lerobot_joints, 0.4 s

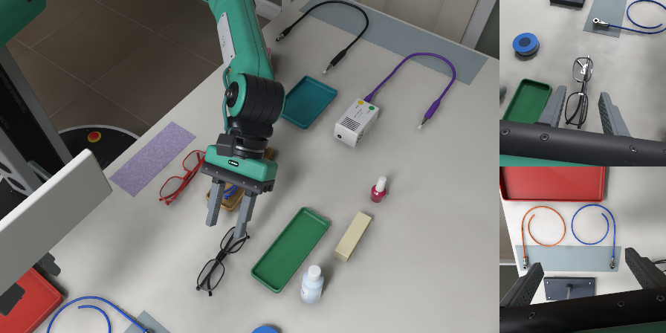R joints 93 67 -84 103 -87 98 -144, 557 -413 190, 0 0 -100, 0 100 0, 110. L joints 69 9 -72 67 -88 55 -50, 694 -148 70, 7 -72 -69, -99 5 -15, 44. Torso joints 577. Camera 917 -439 756, -29 49 -82, 89 45 -4
{"right_j1.pos": 93.2, "right_j2.pos": 67.0, "right_j3.pos": -84.4, "right_j4.pos": 102.7, "right_j5.pos": -86.9, "right_j6.pos": 98.0, "right_j7.pos": -144.1, "right_grip.pos": 100, "left_j1.pos": 69.0, "left_j2.pos": 8.6, "left_j3.pos": -72.4, "left_j4.pos": 66.8, "left_j5.pos": -88.4, "left_j6.pos": 55.3, "left_j7.pos": -49.9, "left_grip.pos": 40, "t1.pos": 576.8}

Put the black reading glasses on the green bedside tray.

{"right_j1.pos": 93.2, "right_j2.pos": 67.0, "right_j3.pos": -84.4, "right_j4.pos": 102.7, "right_j5.pos": -86.9, "right_j6.pos": 98.0, "right_j7.pos": -144.1, "right_grip.pos": 100, "left_j1.pos": 68.4, "left_j2.pos": 5.6, "left_j3.pos": -73.1, "left_j4.pos": 63.7, "left_j5.pos": -89.1, "left_j6.pos": 54.1, "left_j7.pos": -50.4, "left_grip.pos": 13, "t1.pos": 576.8}
